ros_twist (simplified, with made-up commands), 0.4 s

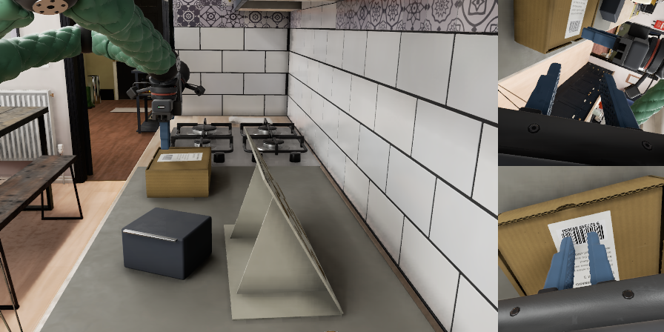R 670 49 115, 0 -1 -100, 1 100 -1, 16. L 664 237 179, -2 -91 -41, 0 -41 91, 44. Base. Camera 826 -1185 414, 5 96 -28, 100 -5 1

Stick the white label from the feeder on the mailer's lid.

right_twist: {linear: {x: 0.001, y: -0.111, z: 0.071}, angular: {x: 0.00, y: 0.00, z: 0.00}}
right_gripper: {position: 0.060}
left_twist: {linear: {x: -0.001, y: 0.001, z: 0.001}, angular: {x: 0.00, y: 0.00, z: 0.00}}
left_gripper: {position: 0.044}
cmd_vel: {linear: {x: 0.000, y: 0.000}, angular: {z: 0.000}}
